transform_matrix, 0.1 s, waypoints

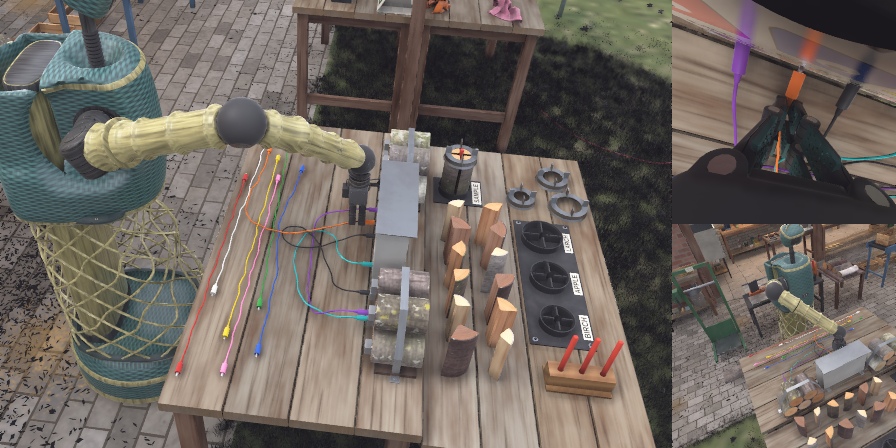R 809 -132 55, 2 0 -100, -6 -100 0, 5. Base. Camera 710 -1628 1405, 2 74 -68, 100 2 5
matrix: 0.998 -0.056 0.022 0.809 -0.056 -0.998 -0.001 -0.132 0.023 0.000 -1.000 0.055; gripper: 0.005
base: 0.000 0.000 0.000

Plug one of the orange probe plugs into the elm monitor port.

matrix: 0.998 -0.056 0.024 0.815 -0.056 -0.998 -0.001 -0.132 0.024 0.000 -1.000 0.055; gripper: 0.000
